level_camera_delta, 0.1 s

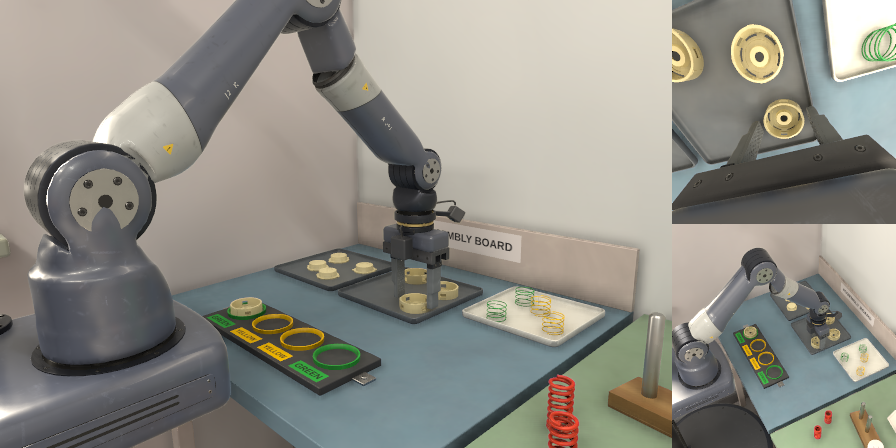R 126 337 869, 0 100 0, 65 0 -76, 65. Base. Camera 365, -1 23 97, 100 4 0

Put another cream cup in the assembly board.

R500502501500500500500 B500500500
